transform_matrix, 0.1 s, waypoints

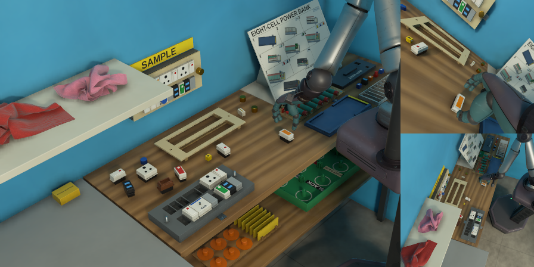R 431 113 80, 0 1 -100, 99 15 0, 57, tips 14 11 124, 24 83 125, 6 83 125, -10 40 66, -22 39 60. Base. Camera -805 1108 1148, 72 -39 -57, -50 -86 -5
matrix: -0.153 0.988 0.002 0.431 0.988 0.153 0.007 0.113 0.007 0.003 -1.000 0.080; gripper: 0.057; thumb: 0.014 0.011 0.124; index: 0.024 0.083 0.125; middle: 0.006 0.083 0.125; ring: -0.010 0.040 0.066; little: -0.022 0.039 0.060
base: 0.000 0.000 0.000

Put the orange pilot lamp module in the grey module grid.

matrix: -0.152 0.988 0.003 0.433 0.988 0.152 0.005 0.107 0.004 0.004 -1.000 0.066; gripper: 0.058; thumb: 0.015 0.011 0.124; index: 0.024 0.084 0.125; middle: 0.006 0.084 0.125; ring: -0.010 0.041 0.065; little: -0.021 0.039 0.059
base: -0.001 0.000 0.000
